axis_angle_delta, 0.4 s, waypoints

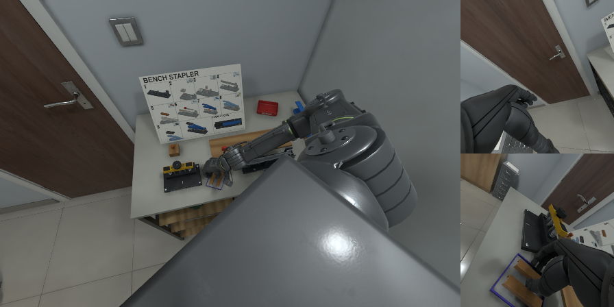R 384 -209 23, -1 1 -100, 86 51 0, 21, tips 12 22 105, 20 56 105, 5 56 105, -8 34 55, -18 33 50. L 462 339 447, 0 0 -100, -100 0 0, 81, tips 13 10 103, 18 -89 104, 3 -90 105, -11 -90 102, -24 -88 86. Base. Camera 103 -46 720, 38 -36 -85, -68 -73 0

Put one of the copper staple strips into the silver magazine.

right position: -0.1 0.0 -0.3; rotation: -0.66 -0.74 -0.12 0.1; gripper: 1.3; thumb: 0.0 0.5 0.0; index: 0.0 -0.4 0.0; middle: 0.0 -0.4 0.0; ring: 0.0 0.0 0.0; little: 0.0 0.0 0.0
left position: 0.0 0.0 0.0
base: 0.0 0.0 0.0
